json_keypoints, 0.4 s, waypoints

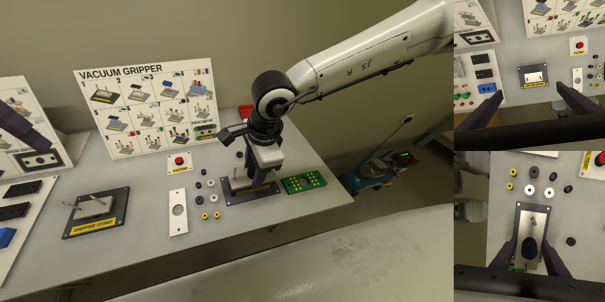R 346 -147 893, 0 -1 -100, 100 -1 0, 56. L 401 331 1083, 0 0 -100, 0 -100 0, 128. Base. Head -14 51. Camera 144 -19 1287, 61 -15 -78, -24 -97 0
{"right": {"points": [346.3, -146.7, 1012.5, 308.6, -147.1, 892.5, 384.4, -147.6, 892.6]}, "left": {"points": [400.7, 330.6, 1203.3, 400.7, 256.7, 1083.3, 400.7, 404.7, 1083.3]}, "base": [0.0, 0.0, 0.000], "head": [-0.247, 0.890]}

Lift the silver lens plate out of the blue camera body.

{"right": {"points": [346.2, -147.0, 1023.5, 313.7, -147.2, 903.4, 379.2, -147.6, 903.6]}, "left": {"points": [400.7, 330.7, 1203.3, 400.7, 256.7, 1083.3, 400.7, 404.7, 1083.3]}, "head": [-0.247, 0.887]}
